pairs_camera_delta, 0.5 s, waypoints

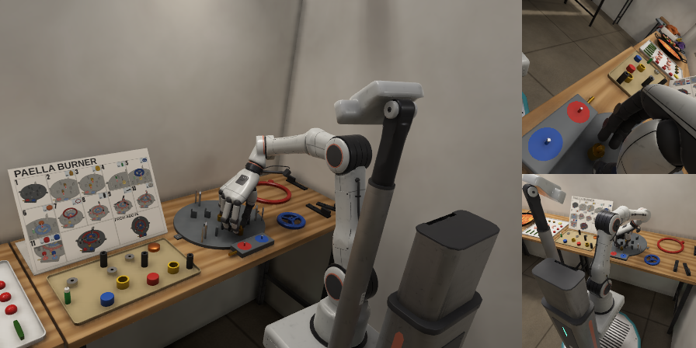R -79 181 1393, -13 92 38, -59 24 -77, 29, tips 21 41 176, 34 92 178, 9 92 178, -14 57 94, -30 55 85. Base. Camera 760, 12 -91 -39

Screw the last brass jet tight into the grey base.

position x=+6 y=+4 z=+0 rotation rx=+1.2 ry=-7.1 rz=-3.7 grip=-1 thumb thumb_x=+0 thumb_y=+0 thumb_z=+0 index index_x=+0 index_y=+0 index_z=+0 middle middle_x=+0 middle_y=+0 middle_z=+0 ring ring_x=+0 ring_y=+1 ring_z=-1 little little_x=+0 little_y=+0 little_z=+0 | base forward=+0 left=+0 turn_left=+0.0
